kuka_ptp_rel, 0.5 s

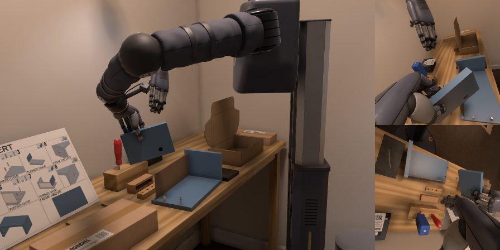R joints 94 52 -99 128 74 -74 -50, 448 -189 346, 58 -38 -72, -34 69 -64, 96, tips 15 -25 115, 21 119 116, 4 119 117, -13 120 114, -29 116 93. L joints 82 41 -105 98 124 -42 -45, 444 56 256, -25 -12 -96, -12 99 -10, 10, tips 17 -33 124, 24 -59 125, 4 -57 124, -13 -54 121, -27 -57 109. Torso joints 841. Base. Camera 132 1208 569, 13 -96 -23, -99 -12 -4

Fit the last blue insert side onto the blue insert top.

R: PTP_REL {A1 -18.69, A2 5.00, A3 -0.44, A4 -1.94, A5 -16.00, A6 18.77, A7 28.47}
L: PTP_REL {A1 -1.89, A2 0.51, A3 -1.78, A4 5.28, A5 -7.34, A6 -5.49, A7 -18.50}
L: GRIP(0.0)
SET_torso({t1 5.5})
